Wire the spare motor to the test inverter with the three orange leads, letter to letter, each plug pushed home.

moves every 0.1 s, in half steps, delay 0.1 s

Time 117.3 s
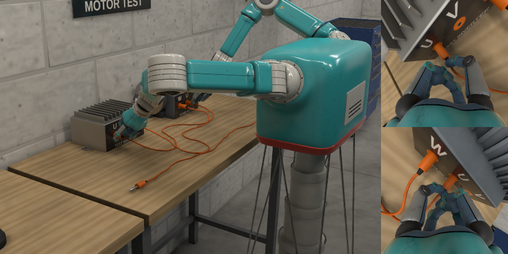C519 R506638710455585527552500585000t500490621i488500596m500498614r517500576e573536710 L443636609447579532552500585029t500513616i488500596m500470623r517500576e486566527

R499498504t500505496 Lt500504501
Rt500504496 Lt500489499
Rt500504496 Lt500487499
Rt500504496 Lt500491500
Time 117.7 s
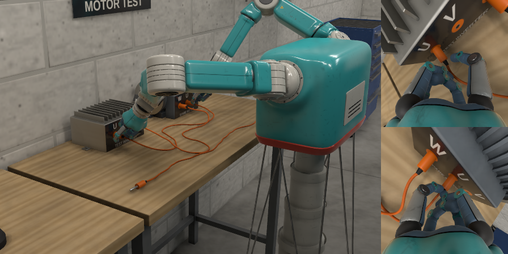C519 R506638710455585527552500585000t500488620i488500596m500497614r517500576e573536710 L443637611448579532553500585037t500521621i488500596m500470623r517500576e486566528

R495496503t500506496
R490496506t500508495 Lt500498501
R488496507t500510494
R490498508t500511493 Lt500497499
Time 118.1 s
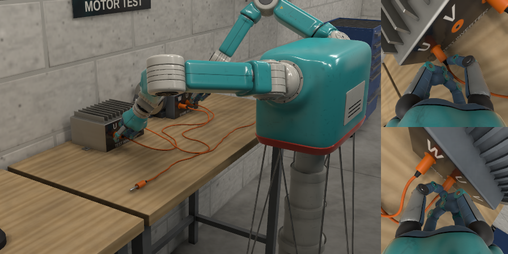C519 R504638711455585527552500585000t500488620i488500596m500497613r517500576e573536710 L443637611448579532553500585031t500515622i488500596m500470623r517500576e486566528

Lt500494495
Rt500507496 Lt500496495
Rt500506498 Lt500498496
Rt500505498 Lt500498496
Rt500505499 Lt500497495
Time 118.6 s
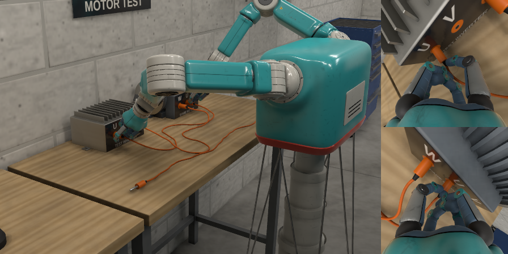C519 R503638711455585527552500585000t500488621i488500596m500497614r517500576e573537710 L443637611448579532553500585028t500512615i488500596m500470623r517500576e485566528

Lt500496495
Lt500496495
R504500501t500504499 Lt500495494
R507500498 Lt500493494
Rt500509494 Lt500492493
R504500499500500500500 Lt500494497
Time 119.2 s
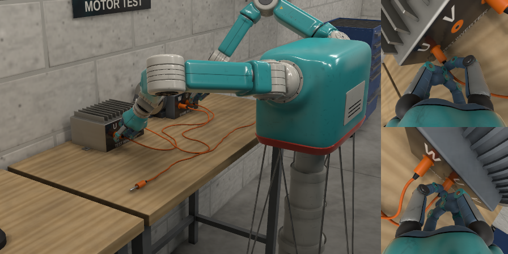C519 R504638711455585528552500585000t500489622i488500596m500497614r517500576e573536710 L443637611448579532553500585022t500506609i488500596m500470623r517500576e486566528

Rt500509493 Lt500502505
Rt500508494 Lt500505508
Lt500506508
Lt500508508
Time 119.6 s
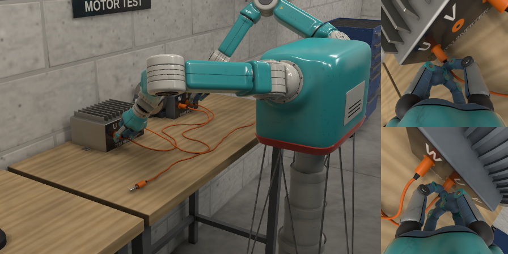C519 R504638711455585527552500585000t500489621i488500596m500497614r517500576e573536710 L443637610448579532553500585022t500506613i488500596m500470623r517500576e486566528

Rt500501497m500516509 Lt500512509
Rt500498498m500512505 Lt500517510
Rt500493500m500512505 Lt500521510
Rt500499498m500512504 Lt500523510
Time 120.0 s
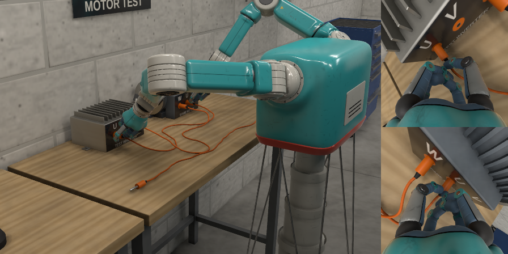C519 R504638710455585528552500585001t500488619i488500596m500502616r517500576e573536710 L444637610447579532552500585024t500508616i488500596m500470623r517500576e486566528

Rt500503497m500513505 Lt500524509
Rm500514505 Lt500523508
Rt500503499m500514504 Lt500521507
Rm500514503 Lt500517506
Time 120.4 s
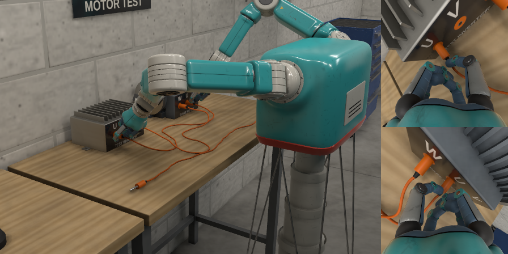C519 R504638711455585528552500585014t500489616i488500596m500516621r517500576e573536710 L443636609447579532552500585028t500512616i488500596m500470623r517500576e486566527

Rm500512501 Lt500512505
Rt500503497 Lt500495500
Rt500502496m500504500 Lt500489499
Rt500500497 Lt500490500
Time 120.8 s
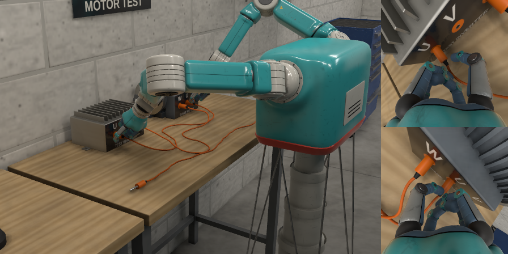C519 R504638711455585528552500585025t500491614i488500596m500529623r517500576e573536710 L443638611448579532553500585036t500520621i488500596m500470623r517500576e486566528

Rt500500499
R499496494t500499503 L505496503
R496494484 L512492509
R505484481500504500500t500499504 L517484504500498500500t500499500
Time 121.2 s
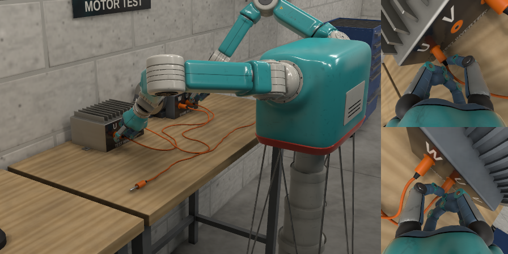C519 R504638710455585528552500585026t500491614i488500596m500530623r517500576e573536710 L444637611448579532553500585031t500515621i488500596m500470623r517500576e485566528

R525470481500510500500t500499503 L522472487500494500500
R543464486500518500500t500498503 L524468469498486500500
R554470489500530498500 L523470456499476498500
R556480491501536496500t500498502e513480497 L518478451497470497500
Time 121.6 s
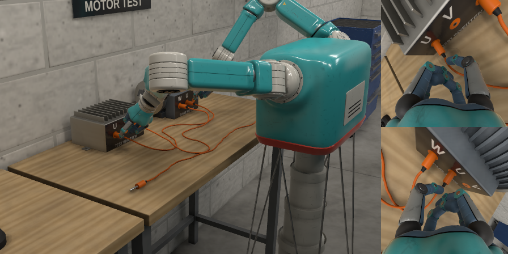C519 R510632707458585532561500579027t500489618i488500596m500530623r517500576e575531707 L449632607446579528546500589030t500514621i488500596m500470623r517500576e487564526

R555486493501538496500e510488500 L512484450497468497500
R557490495501538496500t500499502 L512486451497468497500
R559492496500538498500t500499501 L513488448497468497500
R559494496500538498500t500499501 L513492448497468497500
